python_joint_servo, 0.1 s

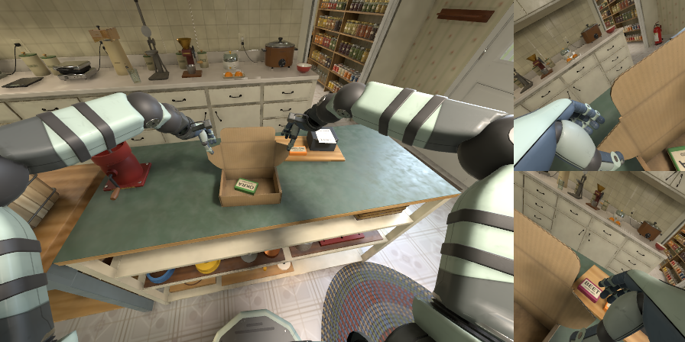R joints 134 31 49 83 39 -17 -21, 628 -153 193, 1 34 -94, 100 -1 0, 68, tips 13 0 105, 18 87 105, 4 73 105, -11 75 102. L joints 128 27 56 81 43 -12 -20, 635 110 182, 1 -34 -94, -100 0 -1, 47, tips 13 -10 104, 17 -68 105, 4 -70 105, -10 -70 102. Torso joints 669. Base. Camera 137 -6 545, 70 -6 -71, -8 -100 0
right.servo_j([2.332, 0.533, 0.863, 1.448, 0.688, -0.295, -0.362])
right.gripper.move(0.068)
right.move_thumb(0.013, 0.000, 0.105)
right.move_index(0.018, 0.087, 0.105)
right.move_middle(0.004, 0.073, 0.105)
right.move_ring(-0.011, 0.075, 0.102)
left.servo_j([2.238, 0.465, 0.986, 1.414, 0.746, -0.216, -0.353])
left.gripper.move(0.047)
left.move_thumb(0.013, -0.010, 0.104)
left.move_index(0.017, -0.068, 0.105)
left.move_middle(0.004, -0.070, 0.105)
left.move_ring(-0.010, -0.070, 0.102)
torso.move(0.669)
base.move(0.000, 0.000, 0.000)

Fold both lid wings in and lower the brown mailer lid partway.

right.servo_j([2.302, 0.530, 0.862, 1.471, 0.666, -0.251, -0.347])
right.gripper.move(0.062)
right.move_thumb(0.013, 0.004, 0.105)
right.move_middle(0.004, 0.068, 0.105)
right.move_ring(-0.011, 0.070, 0.102)
left.servo_j([2.226, 0.463, 0.984, 1.421, 0.738, -0.202, -0.348])
left.gripper.move(0.038)
left.move_thumb(0.013, -0.014, 0.104)
left.move_index(0.017, -0.063, 0.105)
left.move_middle(0.004, -0.065, 0.105)
left.move_ring(-0.010, -0.065, 0.102)
